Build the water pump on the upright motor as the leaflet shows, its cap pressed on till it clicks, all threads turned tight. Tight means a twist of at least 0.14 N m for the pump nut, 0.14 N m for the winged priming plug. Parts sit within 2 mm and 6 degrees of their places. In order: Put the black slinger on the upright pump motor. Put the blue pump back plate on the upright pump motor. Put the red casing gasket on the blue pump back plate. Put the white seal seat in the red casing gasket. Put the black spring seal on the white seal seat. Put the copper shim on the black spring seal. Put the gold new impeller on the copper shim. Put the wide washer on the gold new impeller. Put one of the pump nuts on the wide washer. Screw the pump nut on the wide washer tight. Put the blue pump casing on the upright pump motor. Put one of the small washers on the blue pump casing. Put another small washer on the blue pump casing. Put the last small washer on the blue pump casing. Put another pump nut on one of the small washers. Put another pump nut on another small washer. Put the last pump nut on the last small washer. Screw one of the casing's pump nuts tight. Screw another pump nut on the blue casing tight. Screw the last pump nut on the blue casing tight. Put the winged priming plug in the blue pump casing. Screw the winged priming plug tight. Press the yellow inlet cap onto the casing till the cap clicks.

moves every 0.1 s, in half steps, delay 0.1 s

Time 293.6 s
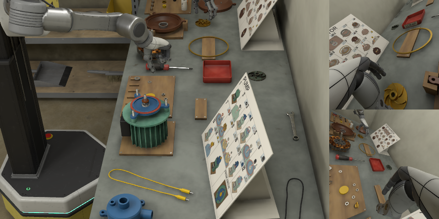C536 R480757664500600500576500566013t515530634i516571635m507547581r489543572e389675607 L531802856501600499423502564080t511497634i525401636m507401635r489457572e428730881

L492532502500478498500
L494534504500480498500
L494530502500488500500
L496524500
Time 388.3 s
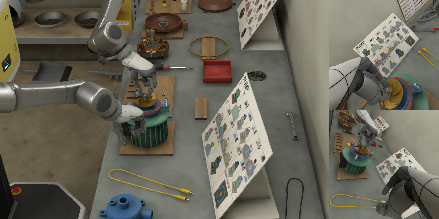C536 R461757564500600500575500566013t515530634i516571635m507547581r489543572e371675507 L469765634503600499404504528001t516462635i517436636m506453580r489456572e442693729

Lt505462479i508537479r500500497
Lt504464481i507534481m500500497r500500497
Lt503471484i505528483m501500497r500500497
L498506502t503471484i505529483m501500497r500500497
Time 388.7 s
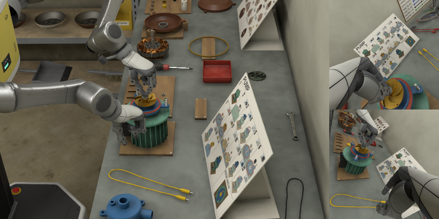C536 R461757564500600500575500566013t515530634i516571635m507547581r489543572e371675507 L469764634504600499404504528000t518453632i519443633m507453575r489456567e442693729

L498510502t504470483i506529482m500500497r500500497
L496514502t503470483m500500497r500499497
L496520502t503470483m500500497r500499497
L498524502500502502500t503470483m500500497r500499497
